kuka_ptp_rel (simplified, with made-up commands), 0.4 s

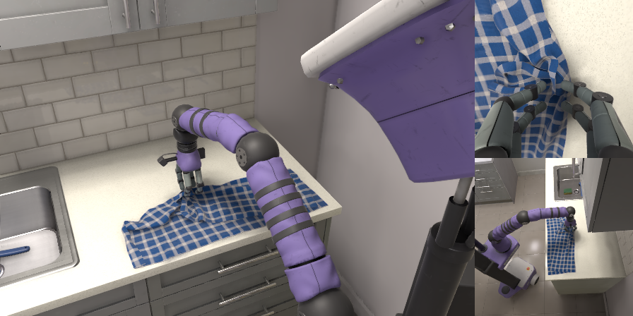R joints 58 49 13 59 -10 74 12, 453 -490 958, 0 0 -100, 52 -85 0, 21, tips 18 -19 147, 18 19 146, -18 19 146, -18 -20 146. Torso joints 500. Camera 168 629 1860, 10 -82 -57, -99 -12 0

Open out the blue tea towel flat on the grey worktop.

PTP_REL {A1 0.13, A2 0.36, A3 -0.15, A4 1.04, A5 -0.01, A6 -1.39, A7 -0.06}
GRIP(19.5)
SET_thumb({thumb_x 0.0, thumb_y -1.8, thumb_z 1.0})
SET_index({index_x 0.0, index_y 2.7, index_z 1.0})
SET_middle({middle_x 0.0, middle_y 2.7, middle_z 1.0})
SET_ring({ring_x 0.0, ring_y -1.2, ring_z 1.0})
